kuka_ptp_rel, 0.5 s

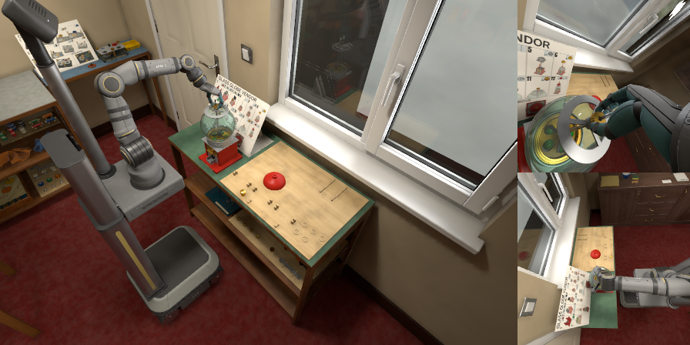R joints 86 -26 85 103 -9 61 66, 461 0 1138, 0 -2 -100, 48 -88 2, 17, tips 13 24 104, 20 52 106, 6 55 105. Torso joints 587. Base. Camera -182 -959 1920, 47 49 -74, 73 -69 0

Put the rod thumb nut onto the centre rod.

PTP_REL {A1 19.90, A2 -12.72, A3 7.74, A4 -17.68, A5 10.45, A6 23.48, A7 17.20}
GRIP(1.9)
